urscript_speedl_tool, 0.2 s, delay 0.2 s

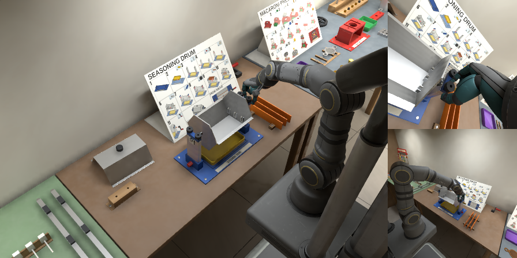R 203 928 1050, 2 100 -2, -55 3 84, 18, tips 13 18 104, 13 61 106, 6 36 62. Base. Camera 1116, -1 72 69, 100 1 0

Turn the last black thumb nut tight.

speedl(in_tool([0.000, 0.000, 0.000, 0.01, -0.03, -2.05]), a=5)
rq_move(198)
set_thumb([0.000, 0.000, 0.000])
set_index([0.000, 0.000, 0.000])
set_middle([0.000, 0.000, 0.000])
set_base([0.000, 0.000, 0.00])
